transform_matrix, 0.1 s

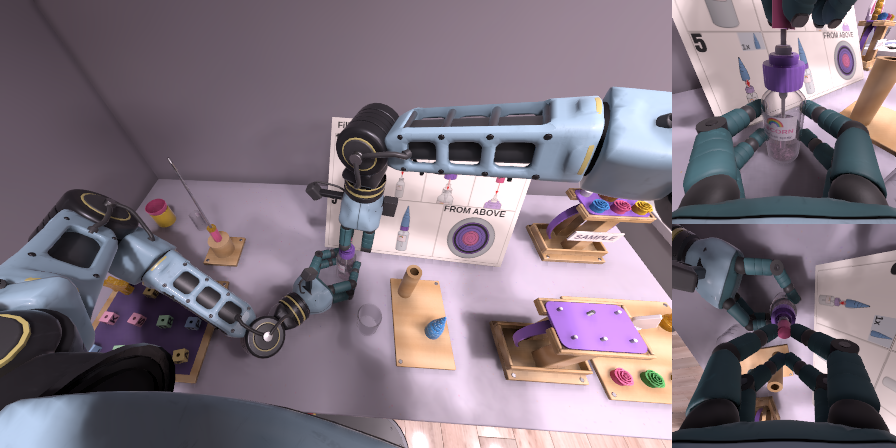R 409 66 144, 0 0 -100, 100 6 0, 8, tips 19 -12 130, 19 13 130, -19 6 130, -19 -4 130. L 406 86 47, 89 -44 -15, -44 -90 0, 33, tips 18 24 131, 19 -25 131, -19 -26 131, -19 25 130. Base. Head 17 52. Camera 124 23 559, 59 18 -79, 29 -96 0
right matrix: -0.064 0.998 0.003 0.409 0.998 0.064 0.003 0.066 0.003 0.003 -1.000 0.144; gripper: 0.008; thumb: 0.019 -0.012 0.130; index: 0.019 0.013 0.130; middle: -0.019 0.006 0.130; ring: -0.019 -0.004 0.130
left matrix: 0.131 -0.442 0.887 0.406 -0.066 -0.897 -0.437 0.086 0.989 -0.001 -0.146 0.047; gripper: 0.033; thumb: 0.018 0.024 0.131; index: 0.019 -0.025 0.131; middle: -0.019 -0.026 0.131; ring: -0.019 0.025 0.130
base: 0.000 0.000 0.000
head: 0.295 0.905

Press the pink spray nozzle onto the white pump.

right matrix: -0.064 0.998 0.002 0.409 0.998 0.064 0.001 0.067 0.001 0.002 -1.000 0.137; gripper: 0.000; thumb: 0.019 0.017 0.112; index: 0.019 -0.029 0.097; middle: -0.019 -0.034 0.095; ring: -0.019 0.036 0.094
left matrix: 0.136 -0.441 0.887 0.406 -0.069 -0.898 -0.435 0.087 0.988 -0.002 -0.153 0.045; gripper: 0.018; thumb: 0.018 0.005 0.124; index: 0.020 0.006 0.118; middle: -0.018 0.008 0.115; ring: -0.018 -0.007 0.116
